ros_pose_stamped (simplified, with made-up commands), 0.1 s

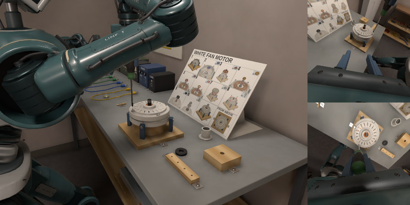R 345 -10 280, 1 1 -100, 70 -71 0, 29. L 325 230 194, 33 -77 -55, -92 -40 1, 48. Base. Camera 50 -731 436, 44 82 -36, 88 -47 0
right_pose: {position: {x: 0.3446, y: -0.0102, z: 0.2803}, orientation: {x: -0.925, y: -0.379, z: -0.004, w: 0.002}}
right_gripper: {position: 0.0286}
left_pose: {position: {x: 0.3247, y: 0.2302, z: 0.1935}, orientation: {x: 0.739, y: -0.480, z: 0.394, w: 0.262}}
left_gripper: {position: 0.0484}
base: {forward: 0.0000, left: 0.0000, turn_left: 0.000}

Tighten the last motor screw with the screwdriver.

right_pose: {position: {x: 0.3428, y: -0.0117, z: 0.2734}, orientation: {x: -0.926, y: -0.378, z: -0.004, w: 0.002}}
right_gripper: {position: 0.0012}
base: {forward: 0.0000, left: 0.0003, turn_left: 0.000}
